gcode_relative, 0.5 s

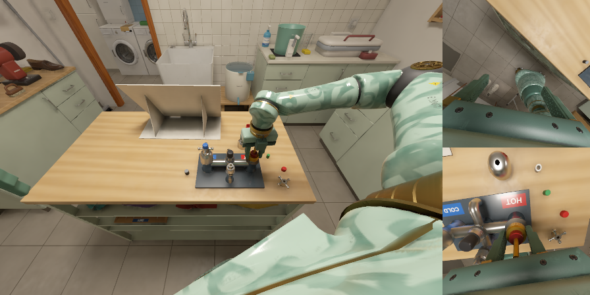R 390 -306 99, 0 0 -100, -37 -93 0, 40. L 414 303 281, 0 0 -100, 0 -100 0, 110. Base. Head -27 48. Camera 131 -36 538, 59 -30 -75, -45 -89 0

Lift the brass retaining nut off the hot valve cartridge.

T1 G91 G1 X-0.2 Y0.0 Z2.5 A0.0 B0.0 C10.0 S30.2
